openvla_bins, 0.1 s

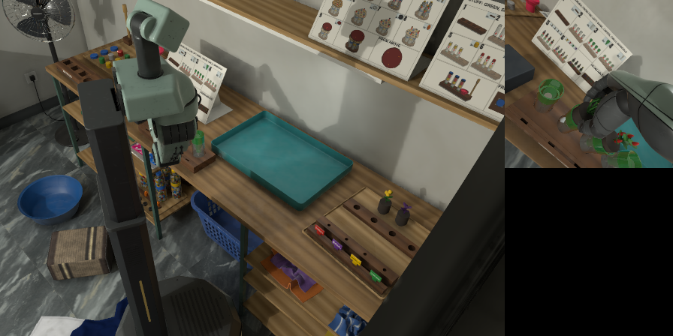R -384 -272 2077, -3 74 67, 56 -54 63, 41, tips 20 26 149, 31 85 150, 8 87 150, -14 52 68. Base. Camera 1400, 3 -74 -68

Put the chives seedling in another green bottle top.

128 130 129 128 128 128 59 128 128 128 128 128 128 128 128 128 128 128 128 128 128 128
